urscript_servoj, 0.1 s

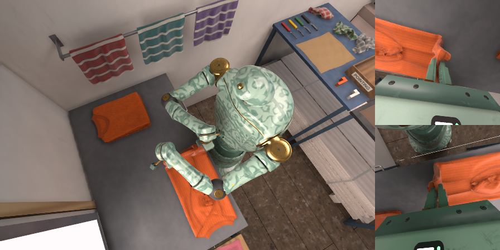R joints 82 5 -78 119 132 -137 -17, 301 26 977, 0 0 -100, 0 100 0, 5. L joints 80 9 -65 83 123 -141 -59, 505 18 978, -1 0 -100, 0 -100 0, 8. Torso joints 309. Base. Camera 518 234 1996, -18 -32 -93, -89 46 1
servoj([1.4241, 0.0871, -1.3533, 2.0832, 2.3088, -2.3948, -0.2962]) # right
rq_move(242) # right
servoj([1.3983, 0.1508, -1.1288, 1.4507, 2.1451, -2.4528, -1.0279]) # left
rq_move(235) # left
set_torso([0.309])
set_base([0.000, 0.000, 0.0000])

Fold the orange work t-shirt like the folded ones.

servoj([1.4259, 0.0853, -1.3547, 2.0831, 2.3100, -2.3940, -0.2938]) # right
rq_move(247) # right
servoj([1.3981, 0.1532, -1.1285, 1.4549, 2.1459, -2.4520, -1.0261]) # left
rq_move(242) # left
set_base([0.002, 0.050, 0.0003])
